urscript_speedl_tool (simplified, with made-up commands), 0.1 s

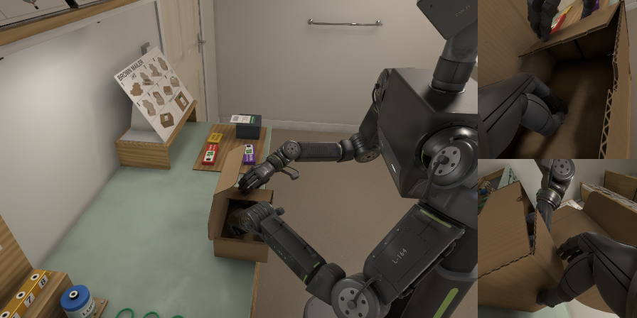R 31 671 794, -64 74 -22, -38 -55 -75, 66, tips 13 0 105, 17 80 105, 3 79 105, -10 79 102, -23 78 91. L 13 736 683, 5 99 14, 60 8 -80, 0, tips 11 -34 100, 19 -39 104, 2 -38 103, -10 -40 101, -23 -44 92. Base. Camera 1599, 0 56 83, 100 1 0

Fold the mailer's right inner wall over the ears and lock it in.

right: speedl(in_tool([-0.018, -0.013, 0.028, 0.10, -0.02, -0.19]), a=5)
right: rq_move(85)
right: set_thumb([0.000, 0.060, 0.000])
right: set_index([0.000, -0.050, 0.000])
right: set_middle([0.000, -0.060, 0.000])
right: set_ring([0.000, -0.050, 0.000])
right: set_little([0.000, -0.050, 0.000])
left: speedl(in_tool([0.000, 0.000, 0.000, 0.00, 0.00, 0.00]), a=5)
left: rq_move(255)
left: set_thumb([0.000, 0.000, 0.000])
left: set_index([0.000, 0.000, 0.000])
left: set_middle([0.000, 0.000, 0.000])
left: set_ring([0.000, 0.000, 0.000])
left: set_little([0.000, 0.000, 0.000])
set_base([0.000, 0.000, 0.00])
